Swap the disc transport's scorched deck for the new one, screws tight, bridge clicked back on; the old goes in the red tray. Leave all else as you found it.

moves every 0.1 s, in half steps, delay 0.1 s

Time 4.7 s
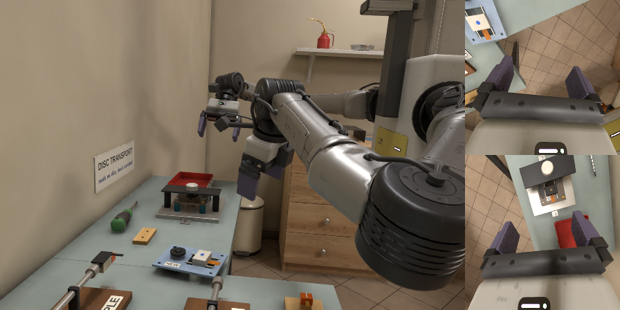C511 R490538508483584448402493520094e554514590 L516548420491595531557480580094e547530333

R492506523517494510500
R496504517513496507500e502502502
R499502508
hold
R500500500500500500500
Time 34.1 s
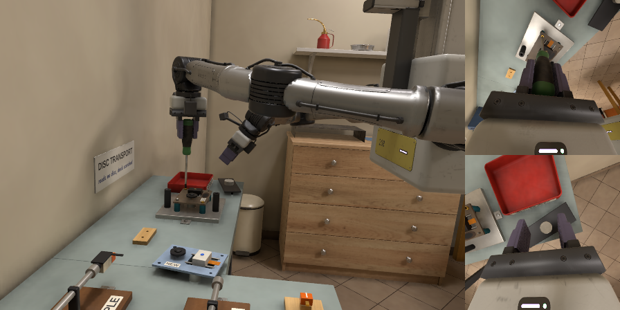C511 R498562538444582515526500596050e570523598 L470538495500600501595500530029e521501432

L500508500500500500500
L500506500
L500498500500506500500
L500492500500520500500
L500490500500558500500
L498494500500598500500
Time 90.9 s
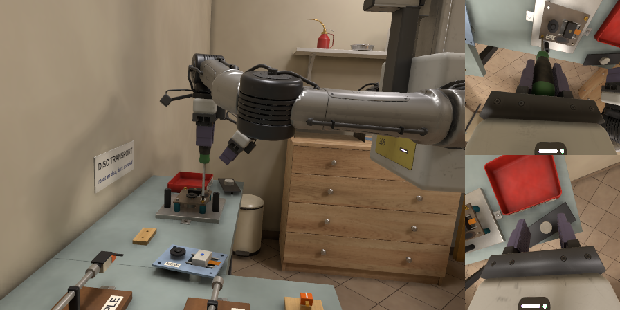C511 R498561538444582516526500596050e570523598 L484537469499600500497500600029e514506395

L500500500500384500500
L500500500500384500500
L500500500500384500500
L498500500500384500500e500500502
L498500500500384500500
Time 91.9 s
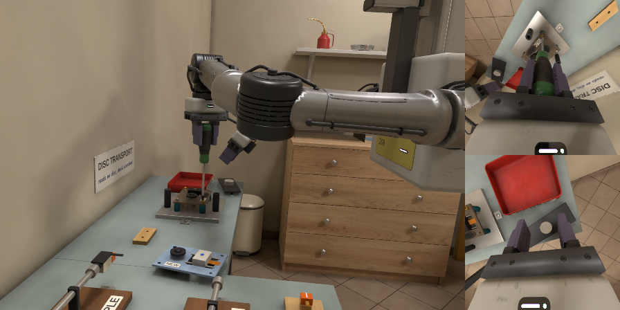C511 R498561538444582516526500596050e570523598 L484537469500600500416500446029e514506395

L500500500500384500500
L500500500500384502500e500496500
L500500500500384500500
L500500500500384500500
L500500500500384500500
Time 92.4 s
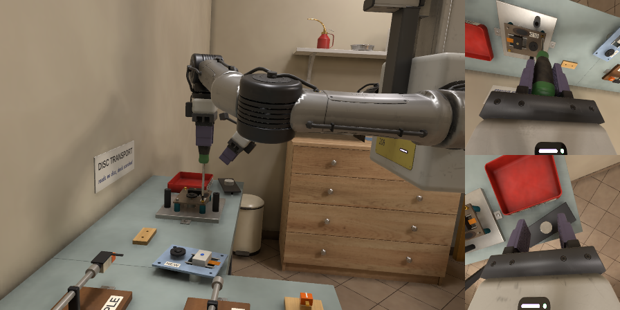C511 R498561538444582515526500596050e570523598 L484537469501600500506500400029e514507395

L500500500500384500500
L500500500500392500500e498498498
L500500500500432500500
L500500500500474500500
hold
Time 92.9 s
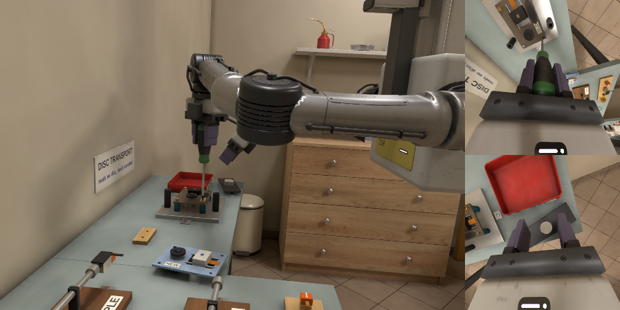C511 R498562538444582515526500596050e570523598 L484537469501600501577500437029e514508395

hold
L500492500
L500484500e500474500
L500474500500498502500e502462494
R498500498500498500506 L498466494500496504500e502466492
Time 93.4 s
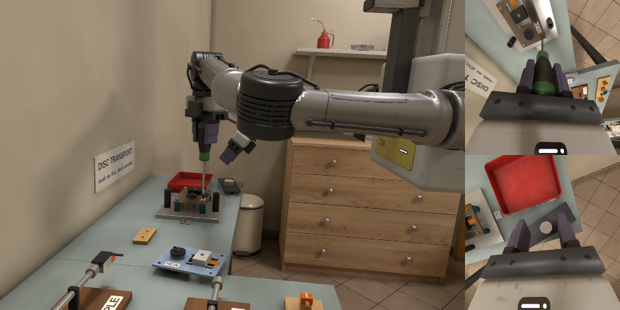C511 R498562538444582516526500596050e570523598 L484535469501600501578500437029e514506395

R496500492500492498500 L501458480500496506500e503474480
R493498484502486494500 L506454462500494508500e504476462
R487494469503474488500 L511460431500492510500e509474432
R480490455503460484500 L514470407501490512500e519464399
R475490443503450482500 L515484393503490512500e527474387
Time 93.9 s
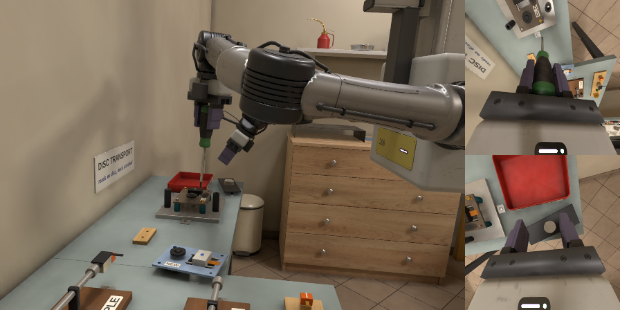C511 R496561533448585509512497599056e568523596 L486525459493600501581506442029e515498386

R475488441503446482500 L519488389502492510500e533486388
R475488439501444484500 L519490387502492510500e539498390
R473488441499442486500 L519490387502490510500e545504394
R473488439498440490500 L519490387502490510500e553504395
R473488439496442492500 L517492387500490510500
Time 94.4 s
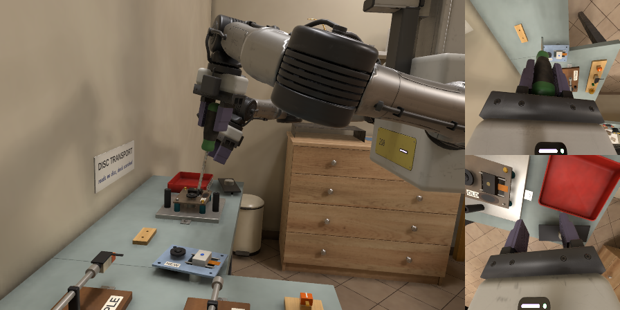C511 R489558518462592487461497592056e557521590 L490522429482598503584517449029e525495356

R475488439494442494500 L517490385500492510500
R475490441492440498500 L519490387503492512500
R475494439490440500500 L519490387505490512500
R477502439488442503500 L519490387502490510500
R479508439486442507500 L519490387502492510500e591508424
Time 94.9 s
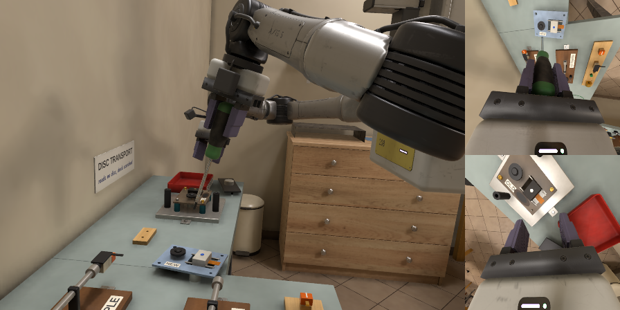C511 R482555501479591464419504559056e546522581 L495519399472596503586527457029e543498331

R481512439484444509500 L519490387503492512500e595506432
R483514443484448511500 L519490387505490512500
R486514449484454511500 L519490389504490510500
R488508462488466509500 L517490395504492510500
R491506476492480506500 L514490407502494510500
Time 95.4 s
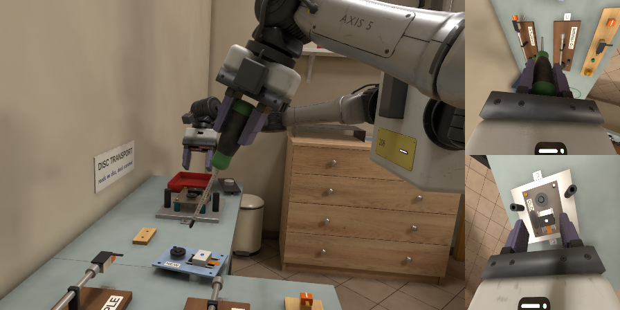C511 R478559486493583445401502516056e539528570 L500517369462593504586536465029e568501313

R496502490496490504500 L511494431502494508500
L506496458
L503498480500498502500
hold
hold
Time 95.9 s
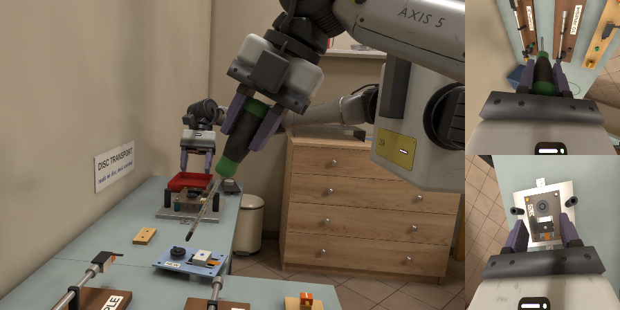C511 R477559484495582443400500509056e537530568 L502515356458591504585541468029e582503308

hold
R500518500
R500538500
R500556500
R500560500500500500460
R500548500500500500460
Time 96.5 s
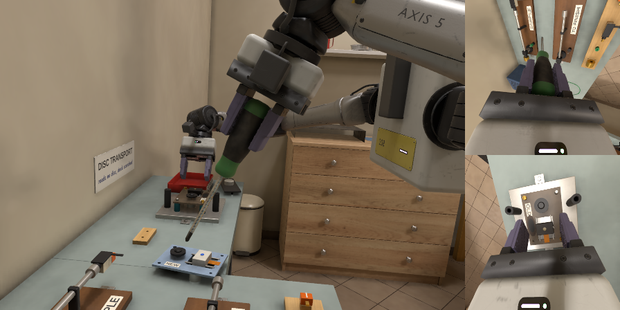C511 R477566484495582443400500509056e538533567 L502516356458591504586541468029e582503308

R500528500500500500460
R500512500
R500504500500500500460
R500500500500500500460
R500498500500500500462
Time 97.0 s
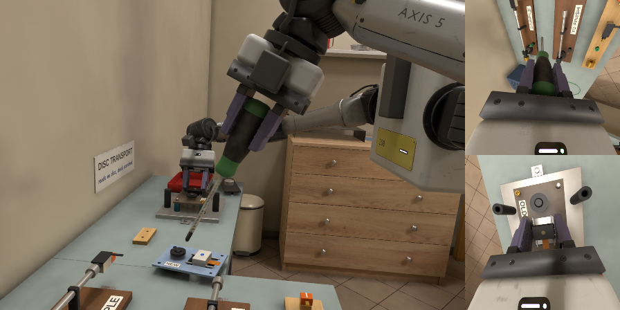C511 R477573484495582443400500509038e539537567 L502515356458591504586541468029e582503308

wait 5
R498498500
hold
hold
R498496500
R500490500
R500480500
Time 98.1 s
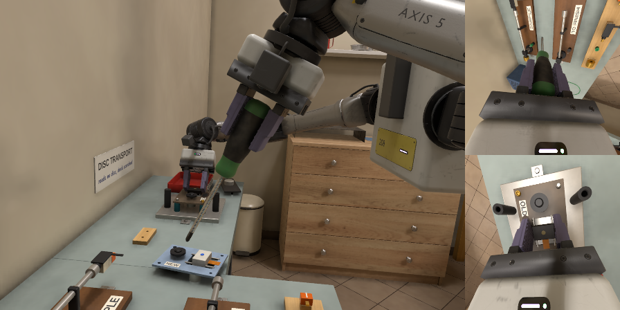C511 R477573484495582443400500509037e539536567 L502516356458591504586541468029e582503308

R498470502e496480504
R498458508e496472508
R499448518
R496452542
R491464566500502500500
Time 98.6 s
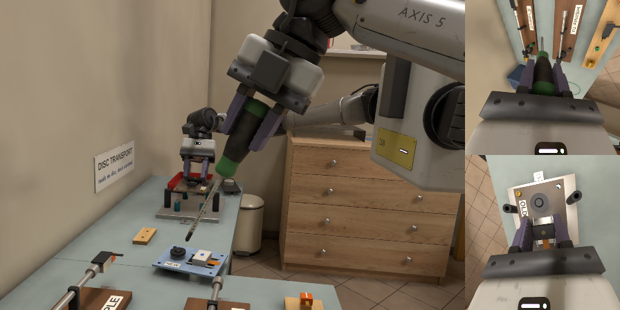C511 R477564486495582443400500509037e539531569 L502515356458591504586541468029e582503307

R490482591
R489494603
R489500609
R487502609
R487504605500502500500
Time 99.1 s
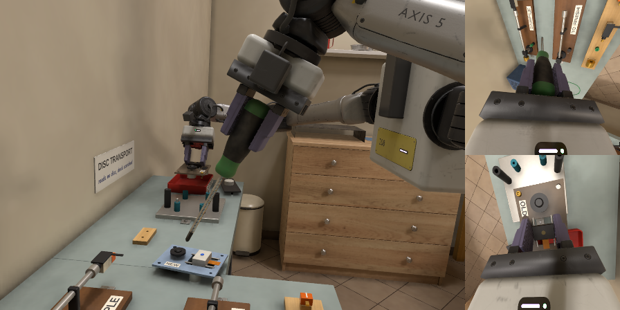C511 R474559509494582443400500510037e546528579 L502516356458591504586541468029e582503308

R487512601
R486526587
R485536569
R488536543
R493528524
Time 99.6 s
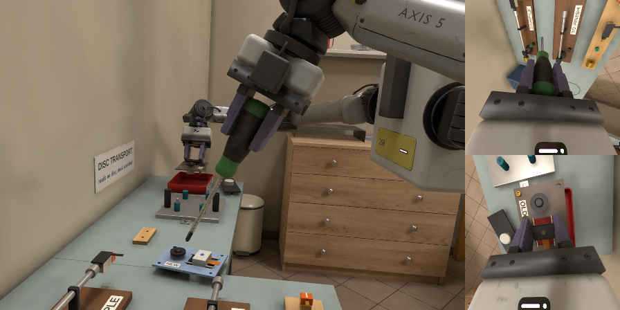C511 R471564534494582443401500511037e552529584 L502516356458591504586541468029e582503308

R496516510
hold
hold
hold
hold
R500514500
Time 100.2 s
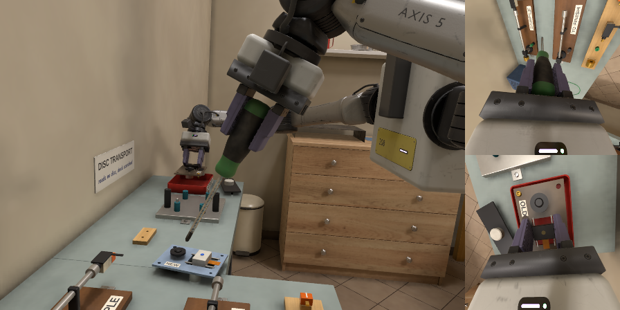C511 R470568537494582443401500511037e552530583 L502515356458591504586541468029e582503308

R500528502
R502540502500502500500
R502540502
R502530502
R500514500500500500521
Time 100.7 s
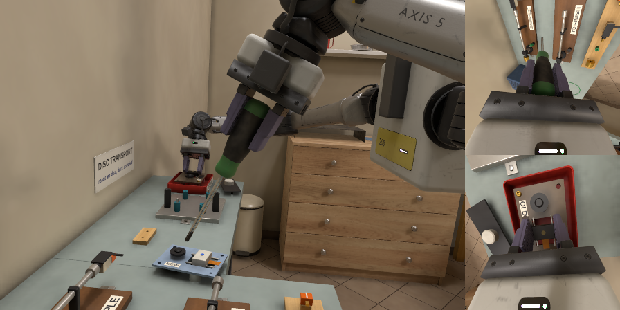C511 R470575537494582443401500512037e552533583 L502516356458591504586541468029e582503308

R498506500
hold
hold
hold
hold
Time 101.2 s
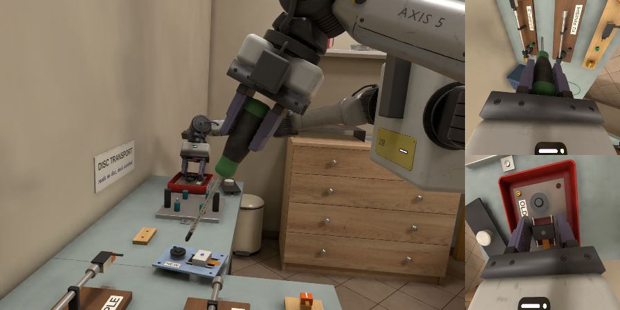C511 R470577537494582443401500512051e552534583 L502515356458591504586541468029e582503308

hold
hold
R500486500502504500500
R500470500504510498500
R500448494506518496500
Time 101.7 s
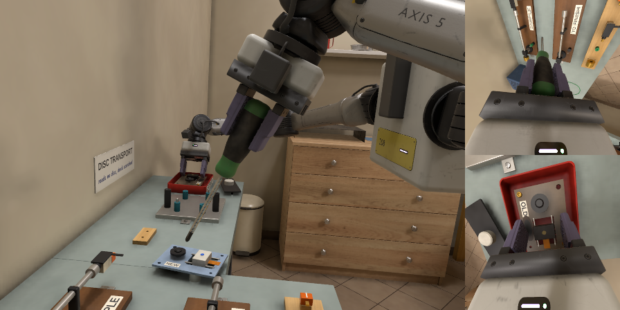C511 R470575537493583444401500514058e552533583 L502515356458591504586541468029e582503308

R499436484508524494500
R498438460510530494500
R499454434512532491500e482468493
R500472410512534491500
R499484396510534494500
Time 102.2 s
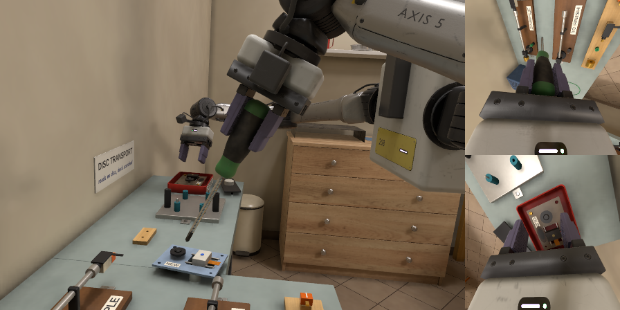C511 R470562527485588454407504538058e551526584 L502516356458591504586541468029e582503308

R501490390508536496500
R501492388508536498500
R501492388508536498500
R501490390506536498500
R503490390506538500500
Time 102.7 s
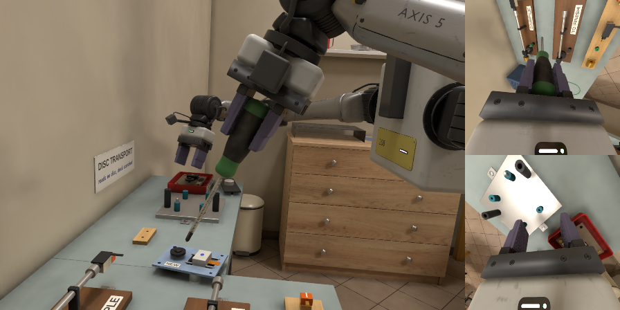C511 R470559498475591468424503565058e540523573 L502516356458591504586541468029e582503308

R507494390506538500500
R513496391504536502500
R519496391504536502500
R523498393502538504500
R523498393502538504500e464490404
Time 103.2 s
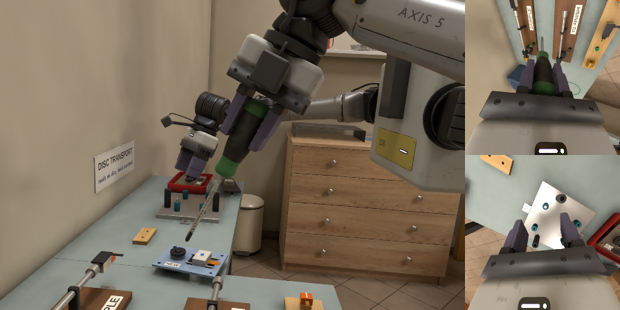C511 R473558469466592482450499587058e527522552 L502516356458591504586541468029e582503308

R525498393502536506500
R525496393502536506500
R527500395500536508500
R527498393498536510500
R527498393498536510500
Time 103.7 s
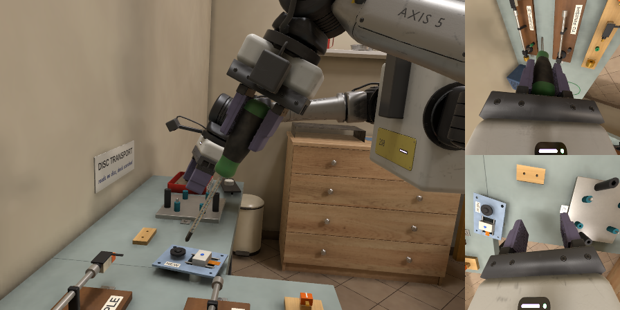C511 R480557441457590496482495598058e519521525 L502515356458591504586541468029e582503308

R525498393498536510500
R523504395499534512500
R519510397497534514500
R512520407497532514500
R506530422497528512500
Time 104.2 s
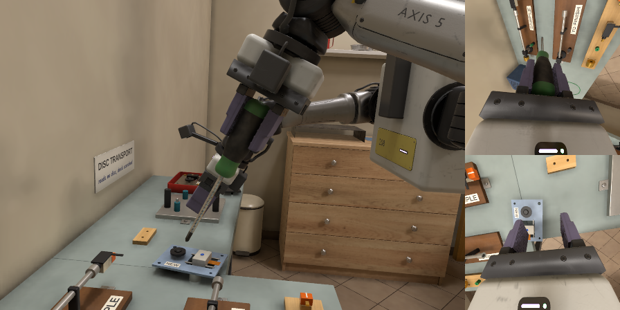C511 R486558413448585510514497599058e522521492 L502515356458591504586541468029e582503308

R499530444498520508500
R496522466498512506500
R495512486
hold
hold
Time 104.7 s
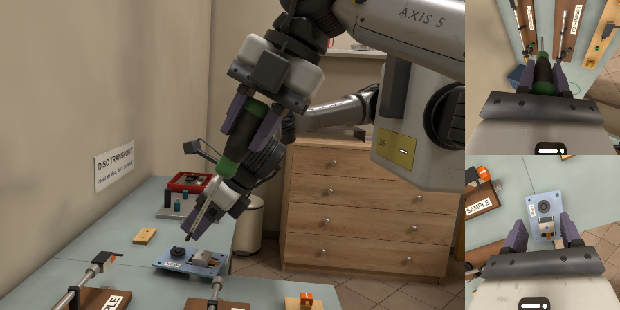C511 R486564402445582516528500596058e528523475 L502515356458591504586541468029e582503308

hold
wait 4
R500502500
hold
hold
hold
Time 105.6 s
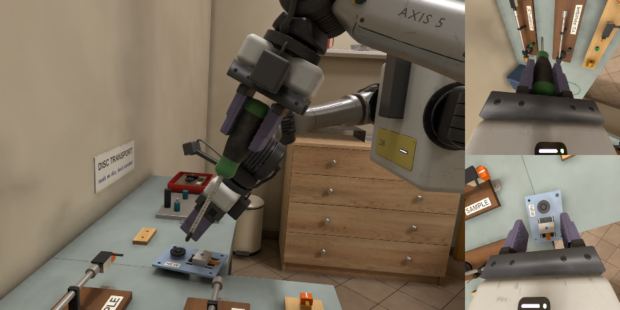C511 R486564402445582516527500596058e528524475 L502515356458591504586541468029e582503308

R502516500
R502536502
R502554502
R502560502500500502460
R502548502500500502460
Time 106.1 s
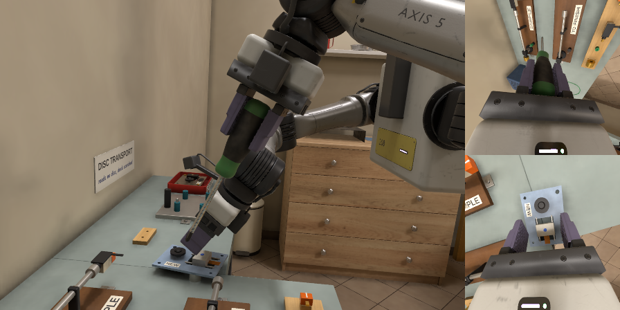C511 R486572403445582516527500596058e529527475 L502516356458591504586541468029e582503308

R502528500500500500460
R500510500
R500502500498500500460
R498500500498500500460
R498500500500500500490
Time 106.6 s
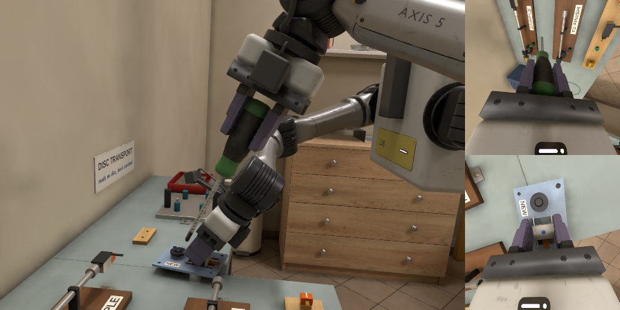C511 R486578403445582515527501596038e530531475 L502515356458591504586541468029e582503308

R500500500500500500490
R500500500500500500490
hold
hold
R500494500
R500484500500498500500
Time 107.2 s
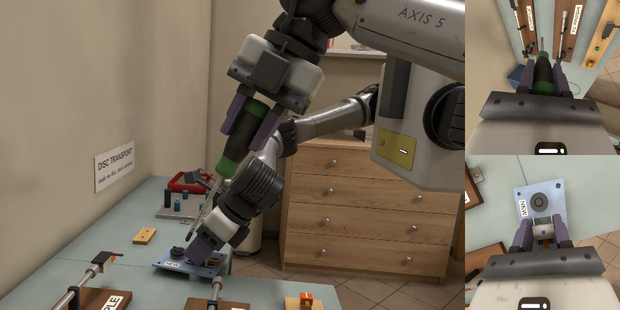C511 R486578403445582516527500596037e530531475 L502515356458591504586541468029e582503308

R500462504502492496500
R500444508502484492500
R501432520503470488500
R500432534503460484500
R496448554503452482500
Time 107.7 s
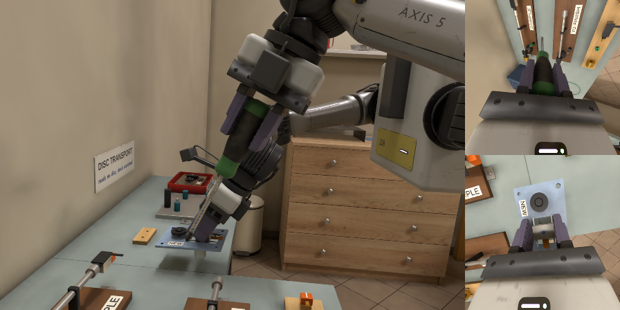C511 R487565406448585508511497599037e526525481 L502515356458591504585541468029e582503308

R491468572503448482500
R488484587501446486500
R488494597499446488500
R488500599499446488500
R486500599498446490500
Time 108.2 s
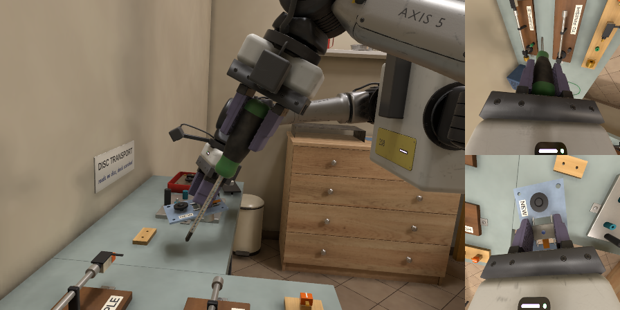C511 R484559427461591488464497593037e519521509 L502515356458591504585541468029e582503308

R486500599496446494500
R486500599494444496500
R488498599492444498500
R486498599490446500500
R486496599488446505500
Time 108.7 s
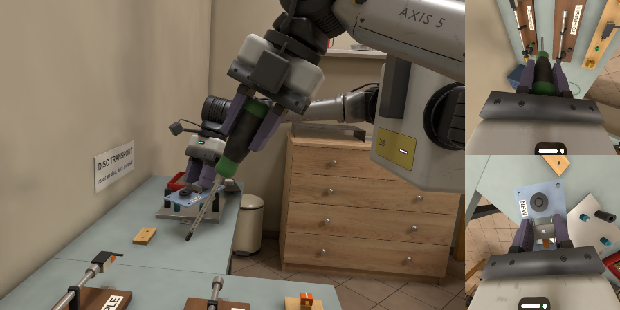C511 R481558453477591467423504564037e523523540 L502515356458591504585541468029e582503308

R486498599486446507500
R488498597484448509500
R488502593484450509500
R490514579486458511500
R491532560488468509500
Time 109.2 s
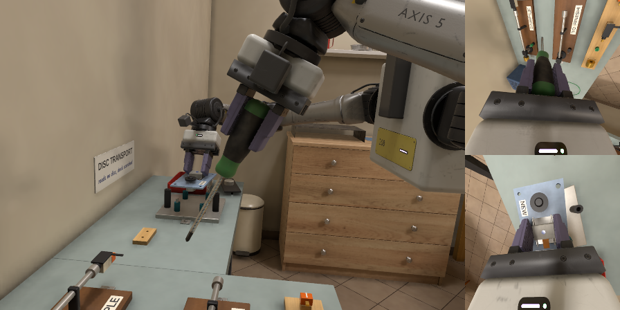C511 R478559478491585447402503522037e534527563 L502516356458591504586541468029e582503308

R496544534494480506500
R497544514
R498532502500498502500
R500518500 L498498500
R500506500
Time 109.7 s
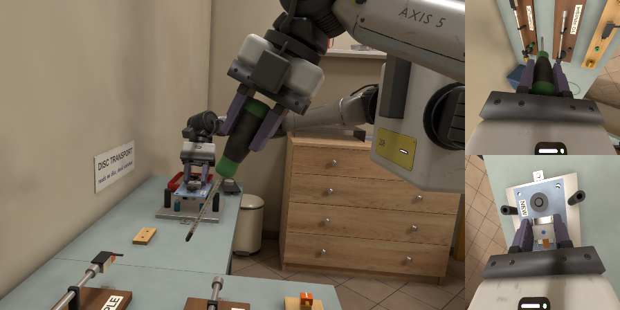C511 R477568484494582443400500510037e538534567 L502515356458591504586541468029e582503308

hold
hold
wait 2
R498502502498498500500
R498506502
R500508502
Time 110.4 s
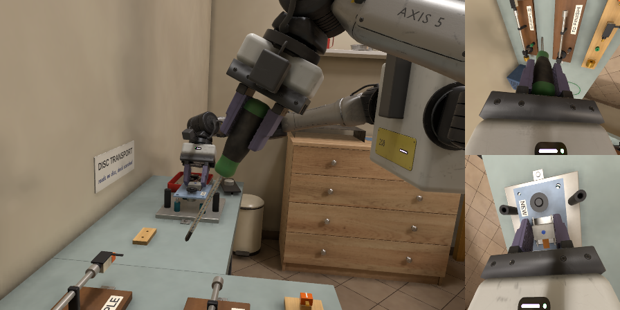C511 R477569485495582443400500509037e539534567 L502515356458591504586541468029e582503308

R500508500
R500512500
R500514500
R500516502
R500510502
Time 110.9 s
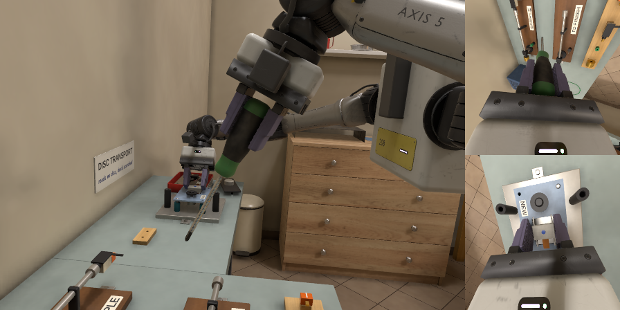C511 R477572485495582442400500509037e539536567 L502515356458591504586541468029e582503308

hold
hold
R498502500502500500519
hold
hold
hold
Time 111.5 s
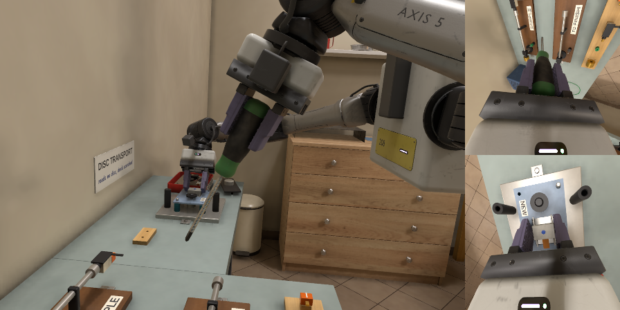C511 R477573485494581442400500509038e539536567 L502515356458591504586541468029e582503308

hold
R502500500
R502498500
R500486500
R498472504
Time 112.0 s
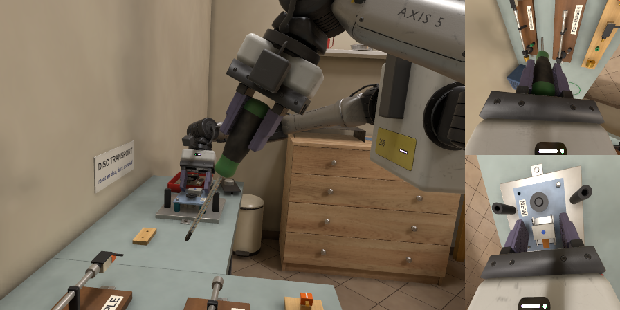C511 R477573485495582443400500509056e539536567 L502515356458591504586541468029e582503308

R495460518506500498500
R492458536512500497500
R487468563520500497500
R482484587528500497460
R479496605534502496460
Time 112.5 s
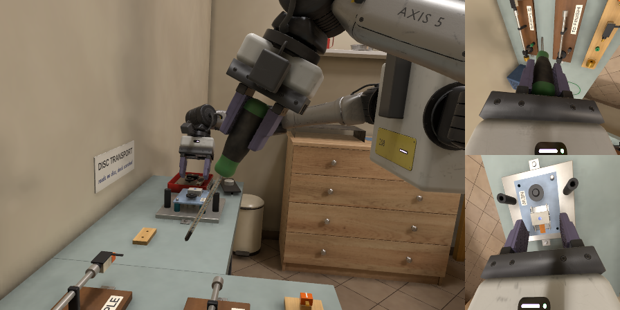C511 R475564492496586450400500509056e539530569 L502515356458591504585541468029e582503308

R477504613536502496460
R475506615538500496500
R475506615538500496463
R475504613538500496500
R477506611538500496500
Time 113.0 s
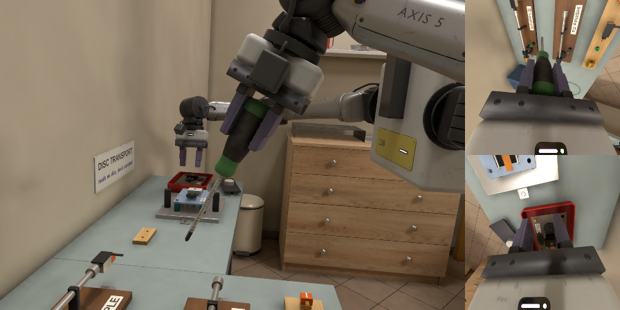C511 R469565521499598479401501510032e540521573 L502515356458591504586541468029e582503308

R479510603538502496500
R482516591538502496500
R485522573536500496500
R488524555532500499500
R492522534524500499500
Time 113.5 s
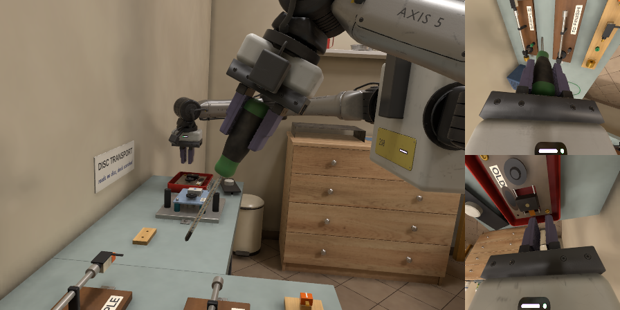C511 R464568547502599513401501511013e539518573 L502515356458591504586541468029e582503308

R495516520516500499500
hold
R500502502
R500500500
hold
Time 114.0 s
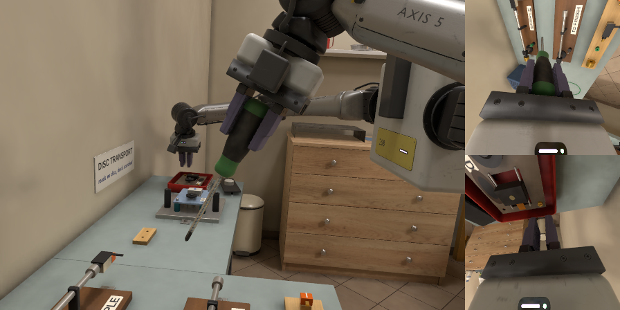C511 R463571553503597525401500511013e537518571 L502515356458591504586541468029e582503308

hold
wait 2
R500514498502500500500
R500526498
R500534498
R500532500
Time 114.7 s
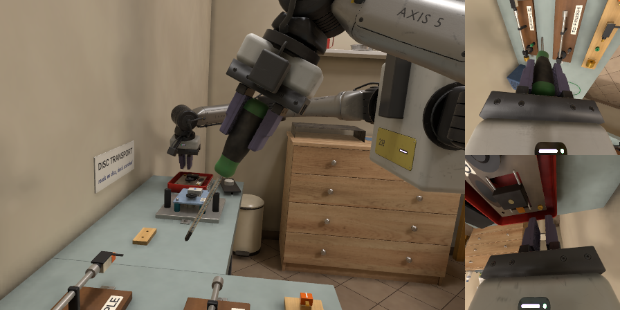C511 R463574552503597526401500511013e537519570 L502515356458591504586541468029e582503308

R500524500
hold
R500504500
R500502500500500500487
R500502500
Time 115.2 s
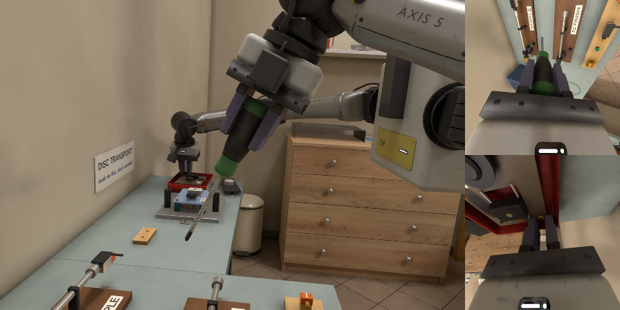C511 R463579552503597526401500511013e537521570 L502515356458591504586541468029e582503308

hold
hold
hold
hold
R500496500
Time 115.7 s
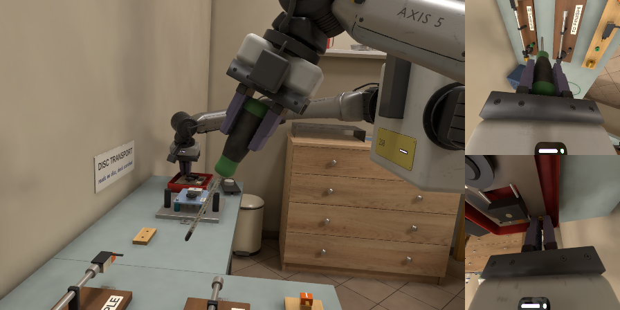C511 R463579552503597526401500511007e537521570 L502515356458591504586541468029e582503308

R500490500
R500474500
R500460498
R499450486
R503448468
